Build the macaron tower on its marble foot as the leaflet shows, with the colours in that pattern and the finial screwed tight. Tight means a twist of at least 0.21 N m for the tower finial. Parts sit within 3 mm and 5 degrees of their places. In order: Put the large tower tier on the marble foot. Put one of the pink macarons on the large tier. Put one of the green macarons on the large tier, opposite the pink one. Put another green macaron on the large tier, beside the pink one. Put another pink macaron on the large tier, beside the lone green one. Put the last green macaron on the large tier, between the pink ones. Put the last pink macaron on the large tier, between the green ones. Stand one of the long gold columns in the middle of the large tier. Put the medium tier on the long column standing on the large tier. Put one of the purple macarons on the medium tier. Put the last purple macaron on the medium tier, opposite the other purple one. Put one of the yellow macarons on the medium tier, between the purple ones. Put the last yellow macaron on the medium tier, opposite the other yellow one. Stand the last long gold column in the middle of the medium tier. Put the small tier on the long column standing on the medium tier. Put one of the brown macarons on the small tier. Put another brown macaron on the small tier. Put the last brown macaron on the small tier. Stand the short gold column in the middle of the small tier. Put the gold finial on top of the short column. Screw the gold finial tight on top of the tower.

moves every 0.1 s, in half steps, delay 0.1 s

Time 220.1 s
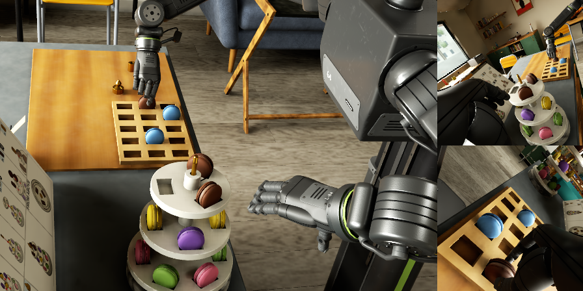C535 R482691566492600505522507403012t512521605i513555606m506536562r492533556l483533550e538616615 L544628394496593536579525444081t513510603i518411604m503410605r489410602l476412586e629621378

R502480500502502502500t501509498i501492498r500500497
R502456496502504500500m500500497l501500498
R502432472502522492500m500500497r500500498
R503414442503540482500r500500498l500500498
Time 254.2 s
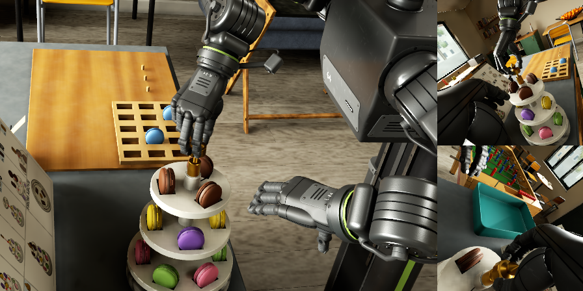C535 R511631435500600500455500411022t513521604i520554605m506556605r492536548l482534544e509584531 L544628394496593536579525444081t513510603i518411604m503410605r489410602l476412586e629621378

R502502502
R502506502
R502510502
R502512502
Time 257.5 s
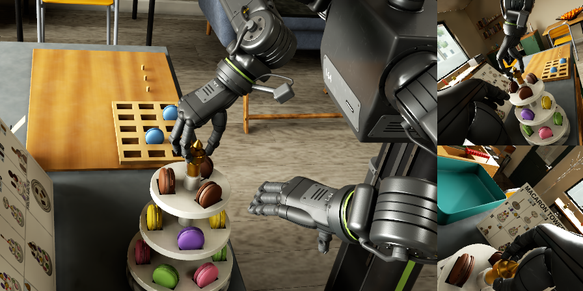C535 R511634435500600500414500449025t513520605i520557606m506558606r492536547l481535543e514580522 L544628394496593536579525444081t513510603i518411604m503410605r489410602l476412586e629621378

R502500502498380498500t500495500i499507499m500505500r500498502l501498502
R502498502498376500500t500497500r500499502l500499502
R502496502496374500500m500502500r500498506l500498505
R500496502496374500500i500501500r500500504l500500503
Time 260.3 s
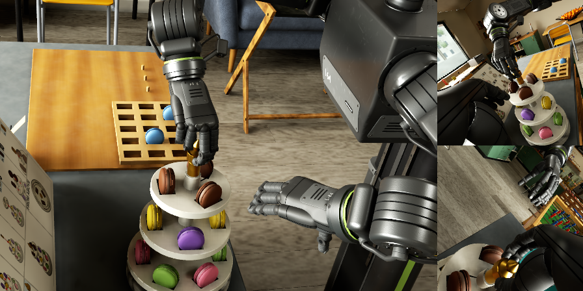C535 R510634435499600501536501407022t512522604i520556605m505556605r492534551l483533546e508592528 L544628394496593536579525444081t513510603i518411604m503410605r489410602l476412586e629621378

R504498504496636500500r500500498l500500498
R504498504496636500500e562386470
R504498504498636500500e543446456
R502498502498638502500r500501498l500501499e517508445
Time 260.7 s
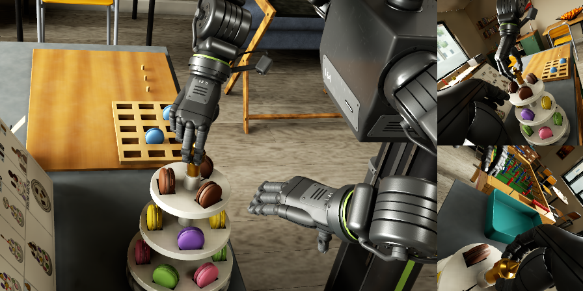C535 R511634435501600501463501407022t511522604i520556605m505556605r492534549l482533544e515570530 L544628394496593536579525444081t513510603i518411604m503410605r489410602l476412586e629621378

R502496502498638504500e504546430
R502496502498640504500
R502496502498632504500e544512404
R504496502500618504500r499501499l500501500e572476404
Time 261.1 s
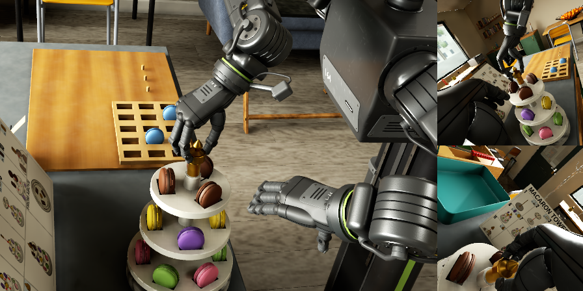C535 R510634435501600500410501457022t512522604i520556605m505556605r492535548l482534543e517573521 L544628394496593536579525444081t513510603i518411604m503410605r489410602l476412586e629621378

R504496502500586504500e573466424
R504496502500552502500
hold
hold
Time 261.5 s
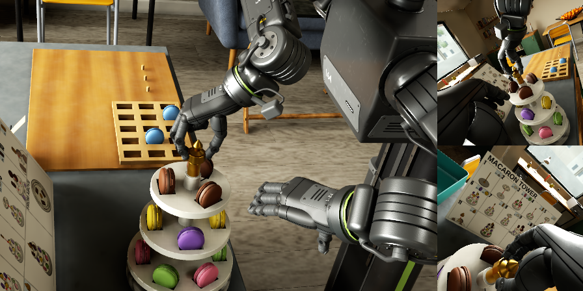C535 R511634435500600499400500502022t511522604i520556605m505556605r491536547l482535543e527569509 L544628394496593536579525444081t513510603i518411604m503410605r489410602l476412586e629621378

Rt504515496
R502496502
Rt503511497i499494498m500494498
R502496502500496500500t501504499i500498499m500498499
R502498502500488500500t500499500i500501500m500501500
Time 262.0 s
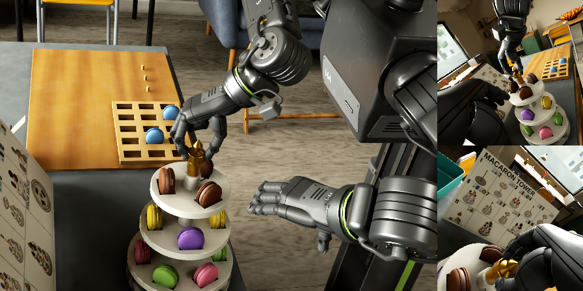C535 R511634435500600500400500504022t512522604i520556605m505556605r491536547l482535543e528569508 L544628394496593536579525444081t513510603i518411604m503410605r489410602l476412586e629621378

R502498502500464500500t500499500i500501500m500501500e466518526
R502498502500438500500t500498500i500502500m500502500e445532549
R502500504500408500500t500498500i500502500m500502500e424550574
R502500504500386500500t500496500i500504500m500505500r500499501l500500501e417570589
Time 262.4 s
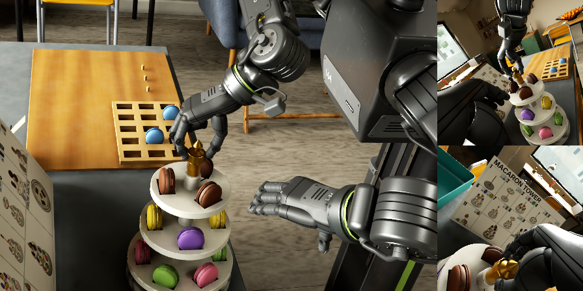C535 R511634435500600500401500488026t512520604i521559605m505558606r491536547l482535543e524570512 L544628394496593536579525444081t513510603i518411604m503410605r489410602l476412586e629621378

R502500504500372500500t501497500r500498503l500499503
R502498504498366500500r500499505e441560589
R500498504498364500500i499501500m500501499l501499505
R500498504496364500500r500500502
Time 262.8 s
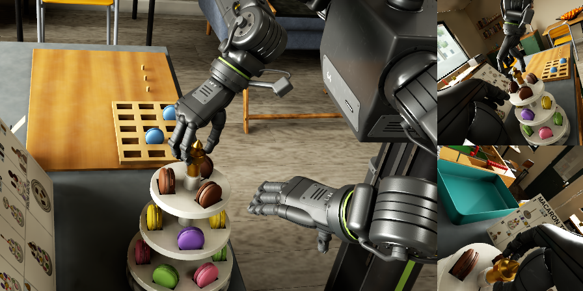C535 R511634435501600501429501430033t512517604i521562605m505563606r491534550l482534545e512580526 L544628394496593536579525444081t513510603i518411604m503410605r489410602l476412586e629621378

R500498502496364500500r500500502l501499503
R498498502496364500500
R498498502496364498500r500500502l500500501
R502498502496364498500r500500502l500500501e505566444
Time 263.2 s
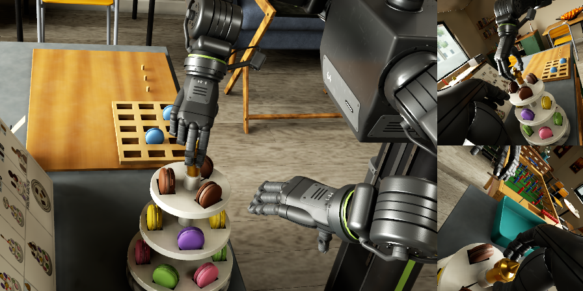C535 R511634435499600502496502400034t512516604i520562605m505563605r491534553l482533549e507591533 L544628394496593536579525444081t513510603i518411604m503410605r489410602l476412586e629621378

R504500502496372496500e518526427
R506498502496384498500e529492420
R504496502496420498500r500500501
R504496502496454500500
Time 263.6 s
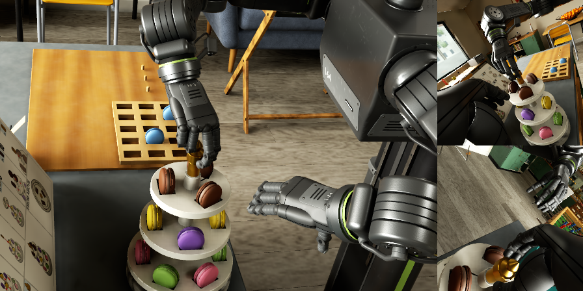C535 R510634435500600501562501421034t512516604i520562605m505563605r491534555l482533550e508598524 L544628394496593536579525444081t513510603i518411604m503410605r489410602l476412586e629621378

hold
R502498504
hold
hold
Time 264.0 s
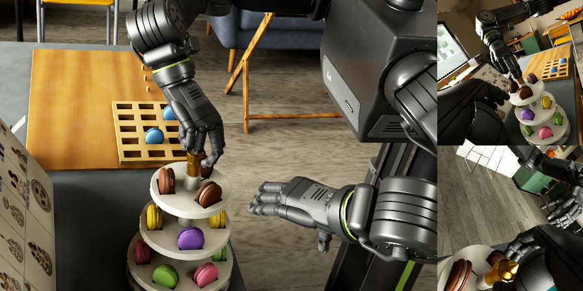C535 R511634435501600499576499435034t512516604i520562605m505563605r491534555l482533550e510598520 L544628394496593536579525444081t513510603i518411604m503410605r489410602l476412586e629621378

Rt500504500i500495500m500496500
hold
Rt500504500i500495500m500496500
Rt500504500i500495500m500496500
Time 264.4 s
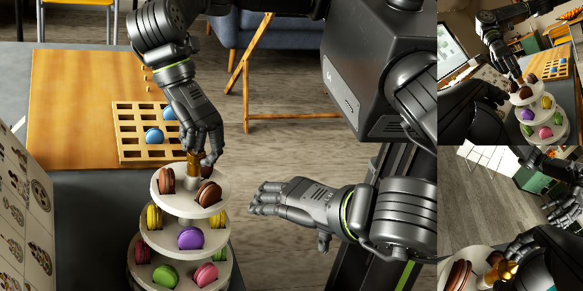C535 R511634435501600500576499435028t512519604i520559605m505560605r491534555l482533550e510597519 L544628394496593536579525444081t513510603i518411604m503410605r489410602l476412586e629621378

Rt500498500i500495500m500496500
Rt500498500i501500500m500496500
Rt501503499i500498499m500499500
Rt501510498i499496498m500498499r500500499l500500499
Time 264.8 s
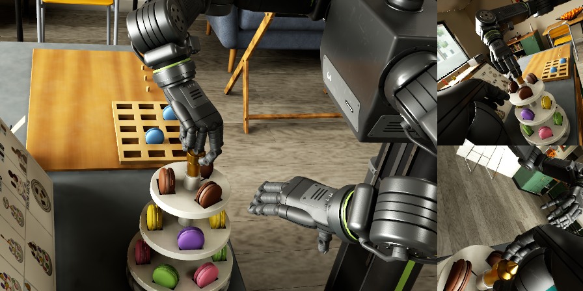C535 R511634435501600500576499435026t512518604i520557606m505557605r491534555l482533550e510597519 L544628394496593536579525444081t513510603i518411604m503410605r489410602l476412586e629621378

Rt501515497i499493498m500496498r500500497l501500498
Rt501510498i499494499
R502498502500516500500l501500498e498482508
R502498502502542500500t501509498r500500498l501500498
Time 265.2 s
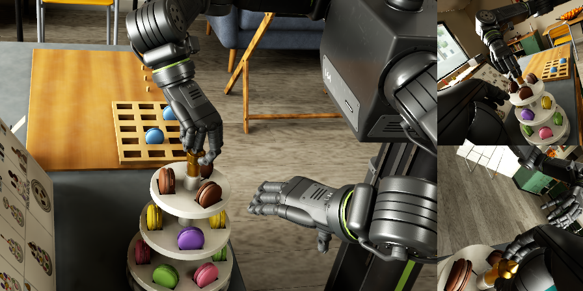C535 R511634435501600500576499435023t512521604i520556605m505557605r492534553l483533548e510597520 L544628394496593536579525444081t513510603i518411604m503410605r489410602l476412586e629621378

R502498504502574502500t501510498r500500498e487450557
R502498504500600502500r500500498l500500498
R502498504498616502500t502511498i499494498r500500498l500500498
R502498504496624500500t502513497i499493498m500495499r500500498e528376538
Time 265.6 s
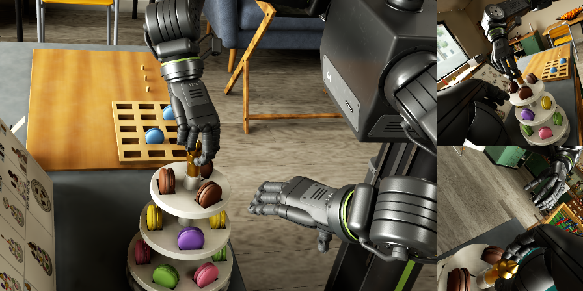C535 R511634435499600501545502410023t512521604i520556605m505556604r492534551l483533546e509591527 L544628394496593536579525444081t513510603i518411604m503410605r489410602l476412586e629621378

R502498504496626500500i499492498r500500498l500500498
R502498504496626498500t502514497r500501498l500501498e575358478
R504498504498628500500m500495498e568400462
R504500504498628500500t503513497e543456454
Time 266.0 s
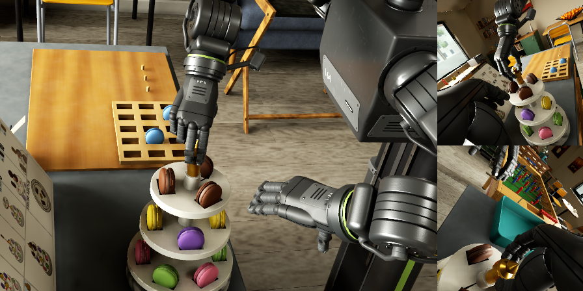C535 R511634435500600501477501403022t511521604i520556605m505556605r492534548l482533544e515570530 L544628394496593536579525444081t513510603i518411604m503410605r489410602l476412586e629621378

R502500502498630502500e517506449
R500498502498630504500t505512497m499493498r500501499l500501499e500544440
R502498502498624504500e494564432
R502498502498612504500
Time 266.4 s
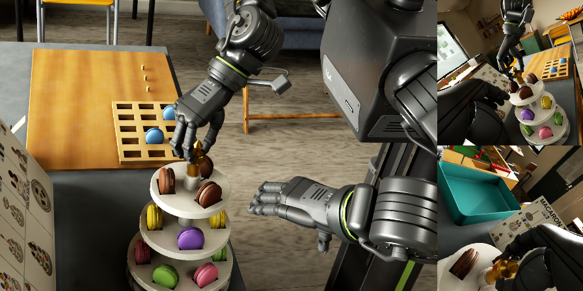C535 R511634435501600500419501441022t511522604i521556605m505557605r492535548l482534543e520566523 L544628394496593536579525444081t513510603i518411604m503410605r489410602l476412586e629621378

R502498502500586502500
R504498502500554502500
hold
hold
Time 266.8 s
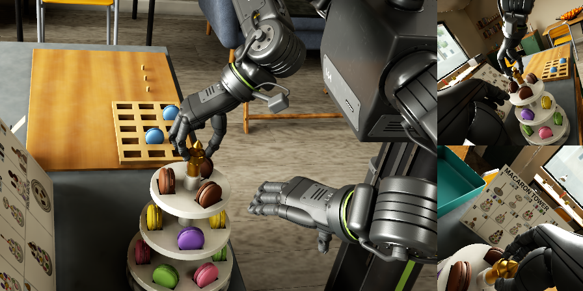C535 R510634435500600499402500482022t512521604i520556605m504556605r492535547l482535543e521572514 L544628394496593536579525444081t513510603i518411604m503410605r489410602l476412586e629621378

hold
hold
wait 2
R502498502500496500500t502507499i499496499m500498499
R502498502500488500500t500499500i500499500m500499500
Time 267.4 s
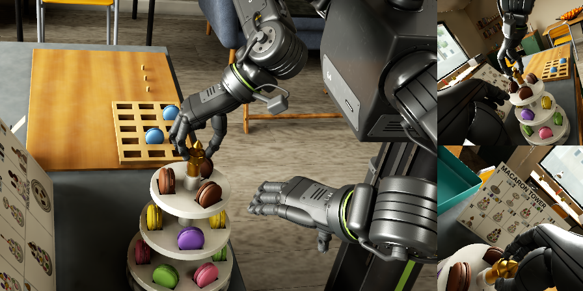C535 R511634435500600500401500484022t512521604i520556605m504556605r492535547l482535543e522573513 L544628394496593536579525444081t513510603i518411604m503410605r489410602l476412586e629621378

R502500504500464500500i500501500m500501500
R502500504500438500500t500498500i500502500m500502500e461528546
R504500504500412500500t500498500i500502500m500503500e444548567
R502498504500396500500t500497500i500502500m500503500e437568576
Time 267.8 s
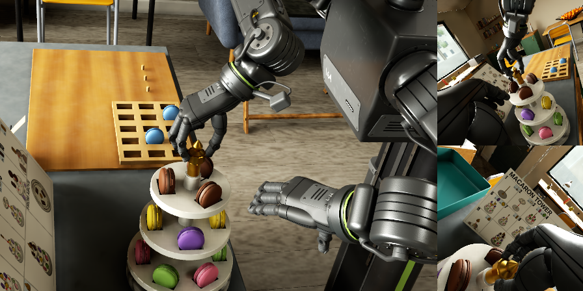C535 R511634435500600500405500469026t512520604i521558606m504557605r492535547l482535543e519573516 L544628394496593536579525444081t513510603i518411604m503410605r489410602l476412586e629621378

R502498504500386500500t500497500i500505500m500504500r500500502l500500502
R500498504498382500500t501498500i500504500m501503500r500499503l500499503
R500498502498380500500r500497504l500498505
R500498502498380500500t501499500r500499505l500499503
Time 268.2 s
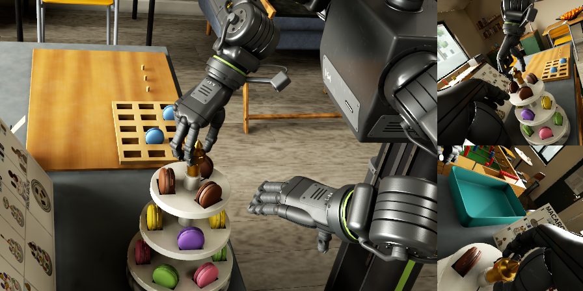C535 R511634435500600501439501421033t512517604i521562606m504562605r492535549l482534544e510583528 L544628394496593536579525444081t513510603i518411604m503410605r489410602l476412586e629621378

R500498502498380500500l500500503
R500498502498380498500l500500502e488572493
R500500502496380498500r500500502l501500503e498564474
R500500502496380498500l500500501e509542454
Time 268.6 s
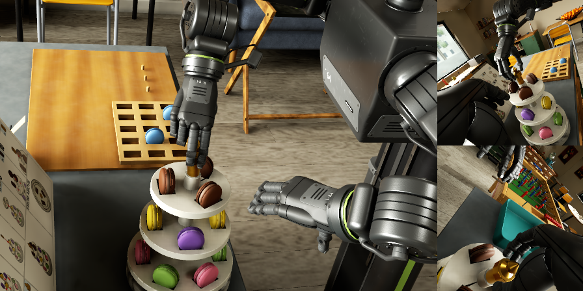C535 R511634435500600502500502400034t513516604i521563606m505562605r492534553l482533548e506594533 L544628394496593536579525444081t513510603i518411604m503410605r489410602l476412586e629621378

R502500502496382498500l501500501e520514435
R504498502498390498500r500500501e530490428
R504496502498422500500
R504494502498456500500
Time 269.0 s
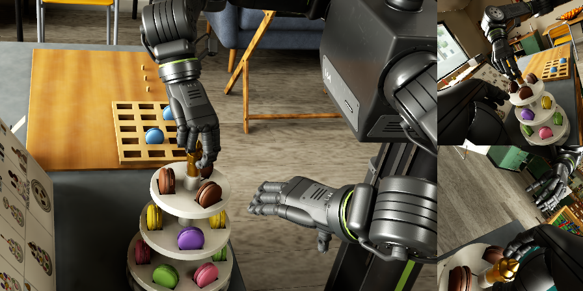C535 R510635435500600501560500420034t513516604i521563606m505562605r492534555l482533550e508598524 L544628394496593536579525444081t513510603i518411604m503410605r489410602l476412586e629621378

hold
hold
hold
R502500502
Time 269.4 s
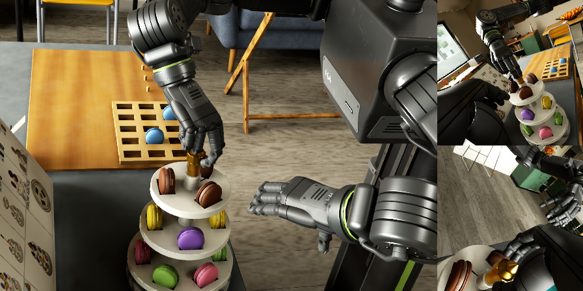C535 R511634435501600500575500433034t513516604i521563606m505562605r492534555l483533550e510597520 L544628394496593536579525444081t513510603i518411604m503410605r489410602l476412586e629621378

Rt500505500i499493499m500495500
hold
Rm500495500
Rt500499500i500496500m500495500
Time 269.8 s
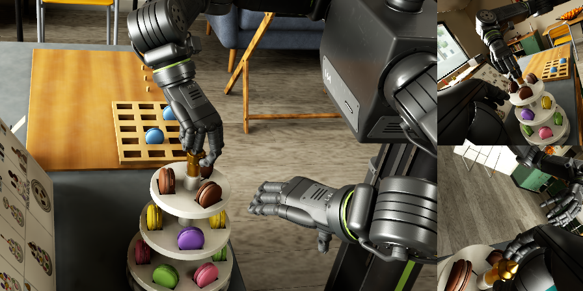C535 R511634435501600500575500433027t513519604i520558605m505559605r492534555l483533550e510597520 L544628394496593536579525444081t513510603i518411604m503410605r489410602l476412586e629621378

Ri500501500m500495500
Rt500502500i500501500m500499500
Rt501509498i500498499m500498498r500500499l500500499
Rt501512498i499495499m500496498r500500497l500500498
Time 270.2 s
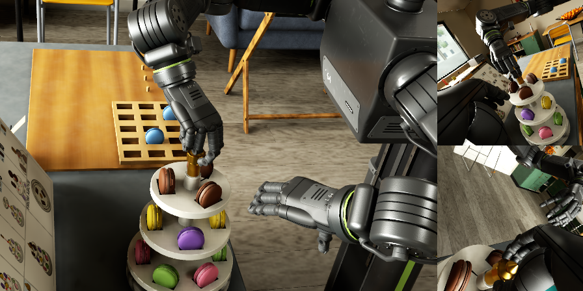C535 R511634435500600500575500433026t512518605i520558605m505556606r492534555l483533550e510597520 L544628394496593536579525444081t513510603i518411604m503410605r489410602l476412586e629621378

R502498504498514500500t500507499i500497500m500497499e495484510
R502498502500542500500t500507499m500496499l500500498
R502498504500572502500t501508498i500496499m500495498r500500498l500500498
R502500504500598502500t501510498i499496499r500500498e490434564
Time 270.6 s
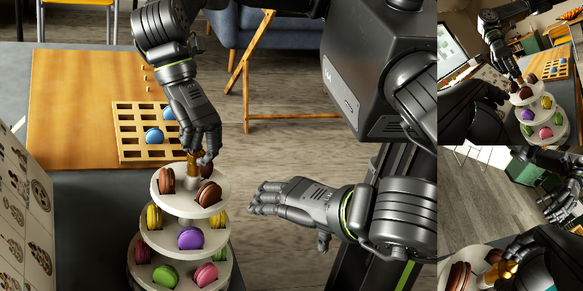C535 R510634435500600500566500425024t512520604i520556605m505556605r492534553l482533548e510595522 L544628394496593536579525444081t513510603i518411604m503410605r489410602l476412586e629621378

R502498504498612500500t502510498r500500498l501500498
R502498504498620500500t502512497i499495498m500495498r500500498e528376536
R504498504496624500500t502513497i499494498m499494498r500500498l500501498
R504498504496624500500t502514496r500500498l500500498e571364480
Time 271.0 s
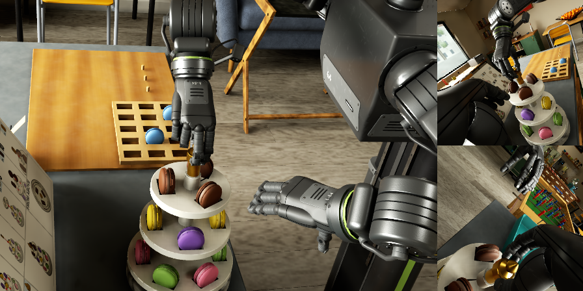C535 R510634435499600501511501401023t512521604i520556605m506556605r492534550l483533545e509582531 L544628394496593536579525444081t513510603i518411604m503410605r489410602l476412586e629621378

R504498504496624500500l500500498e566402464
R502498504498624500500r499501499l500501499e547452455
R502498502498624502500t503513497m500493498l500501499e525494447
R500496502498626502500e510528438
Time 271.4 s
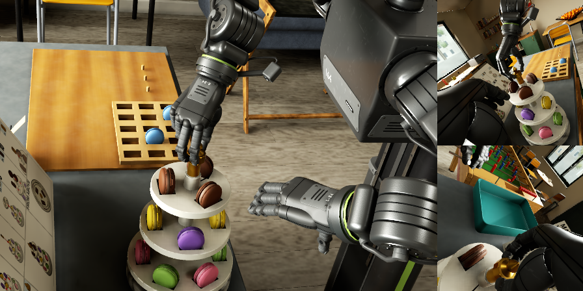C535 R511634435501600501446501416022t512522604i520557605m505557605r492534548l482534543e519565527 L544628394496593536579525444081t513510603i518411604m503410605r489410602l476412586e629621378

R502496502498620504500t503512497i499493498r500501499l500501499e500552434
R502496502500610504500e498564432
R502496502500586502500
R502496502500554502500
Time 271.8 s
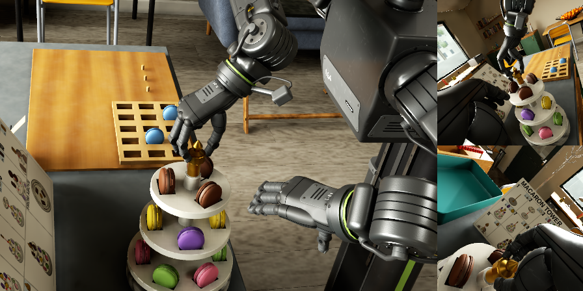C535 R510634435500600500406500465023t513521604i520556605m505556605r492535547l482535543e520570519 L544628394496593536579525444081t513510603i518411604m503410605r489410602l476412586e629621378

hold
hold
Rt501511497i499495499m500495498r500501499
Rt501509498i499496499m501496499
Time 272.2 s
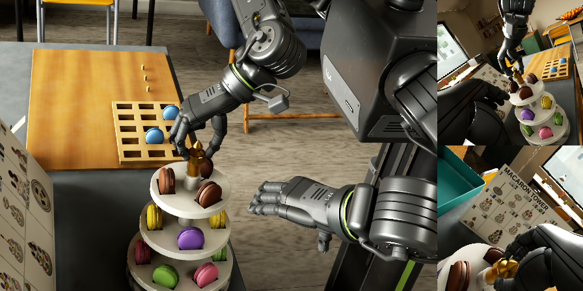C535 R510634435500600500402500481023t513521604i520556605m505556605r492535547l482535543e521573514 L544628394496593536579525444081t513510603i518411604m503410605r489410602l476412586e629621378

hold
Rt501509498
hold
R502496502
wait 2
R504496502500496500500t500505499i500498499m500498499
R504496502500488500500t500501500i501500500m500499500
R502496502500464500500t500499500i500501500m500501500
R504498502500436500500t500498500i500502500m500502500e463522546
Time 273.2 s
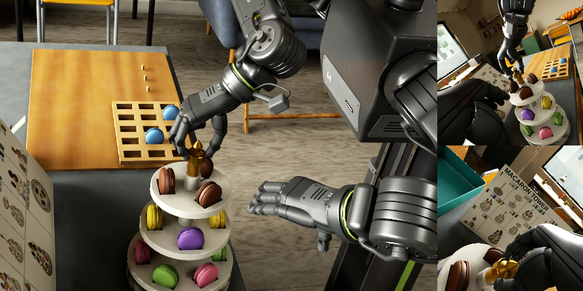C535 R511634435500600500402500479024t512520604i520557605m506557605r492536547l482535542e521573514 L544628394496593536579525444081t513510603i518411604m503410605r489410602l476412586e629621378

R504498502500404498500t500498500i499502500m500502500e444548571
R502500504500380498500t500497500i500503500m500503500e433578584
R502500504498364500500
R500500504498356500500
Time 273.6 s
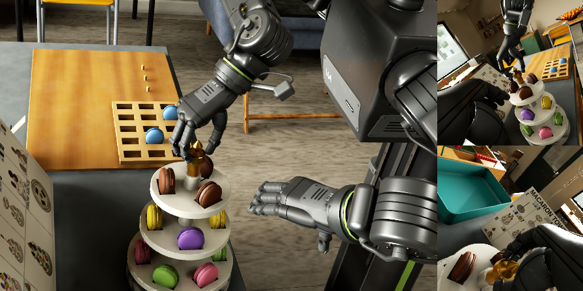C535 R511634435501600501421501439029t512518604i520560605m505560606r492536547l482535542e513579523 L544628394496593536579525444081t513510603i518411604m503410605r489410602l476412586e629621378

R500498504498354500500m500502499r500500501l500499501
R500498504496352500500i500501500r500498505l500498504
R500498502496352498500e491584483
R498500502496354498500m500501500r500499503e505562450
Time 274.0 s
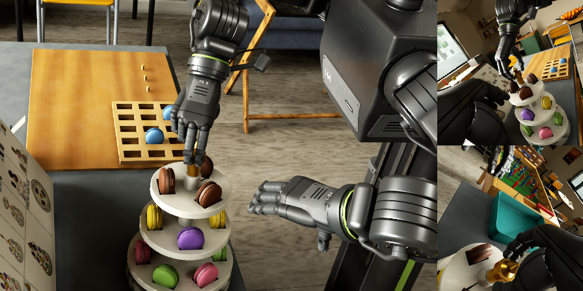C535 R511634435500600502488502401033t512516604i520561605m505562605r492535548l482534544e507592532 L544628394496593536579525444081t513510603i518411604m503410605r489410602l476412586e629621378

R502500502496364496500r500500502l501499504e518522429
R504498500496380496500r500500502e531492424
R504496500496416498500
R504494500496454500500r500500502
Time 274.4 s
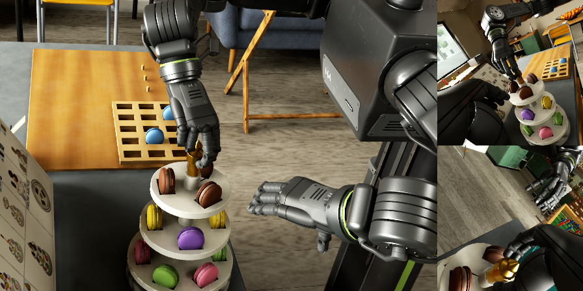C535 R510635435500600502560501420034t512516604i520562605m505563605r492534552l482532548e508599524 L544628394496593536579525444081t513510603i518411604m503410605r489410602l476412586e629621378

Rr500500502l500500501
hold
hold
R502498504r500500501
